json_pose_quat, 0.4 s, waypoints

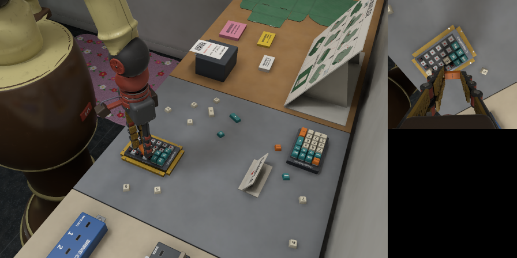R 427 -101 83, 0 0 -100, 75 -66 0, 34. Base. Camera 708 -622 779, -18 65 -74, 96 27 0
{"arm": {"position": [0.427, -0.101, 0.083], "rotation": [0.001, 0.912, 0.410, -0.001], "gripper": 0.034}, "base": [0.000, 0.000, 0.000]}

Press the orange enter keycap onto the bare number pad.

{"arm": {"position": [0.385, -0.084, 0.066], "rotation": [-0.002, 0.772, 0.635, -0.001], "gripper": 0.029}}
